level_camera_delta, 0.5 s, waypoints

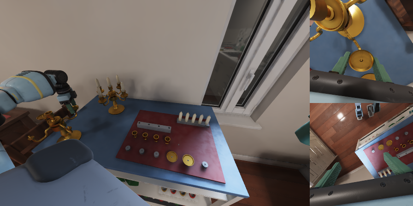R 251 110 53, 0 100 0, -86 0 50, 110. L -513 416 505, -1 100 -3, -39 2 92, 57. Base. Head 30 36. Camera 590, 0 59 80, 100 0 0

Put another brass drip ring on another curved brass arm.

R500500500 L500511500500500500490
